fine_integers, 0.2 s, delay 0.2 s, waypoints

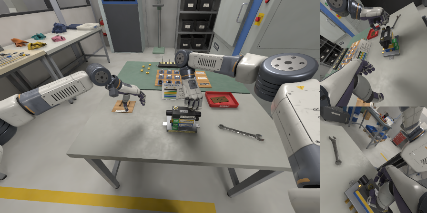R 549 -176 138, -1 0 -100, -97 -25 1, 12, tips 17 28 107, 17 66 108, 6 43 74, -10 40 66, -21 39 60. L 577 103 129, 0 0 -100, -49 87 -1, 71, tips 15 -4 125, 21 -89 126, 4 -89 126, -12 -90 122, -28 -92 108. Base. Head -2 43. Camera 133 -4 533, 73 -3 -68, -4 -100 0
54861,-17601,13770,24814,-19204,-53,1161,1704,2803,10707,1737,6582,10778,614,4347,7408,-959,3999,6598,-2105,3892,5961,57653,10255,12919,-7942,30379,-76,7081,1465,-358,12466,2108,-8929,12558,414,-8950,12573,-1232,-8993,12181,-2795,-9221,10819,0,0,0,-429,7494

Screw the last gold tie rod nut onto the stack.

55042,-17687,13212,24737,-19295,-71,1413,1715,2642,10647,1703,6674,10763,601,4404,7411,-971,4070,6627,-2063,3891,5997,57672,10261,12896,-7809,30413,-79,7112,1467,-342,12464,2104,-8948,12556,417,-8969,12575,-1209,-8999,12177,-2797,-9231,10823,11,-39,-4,-434,7495
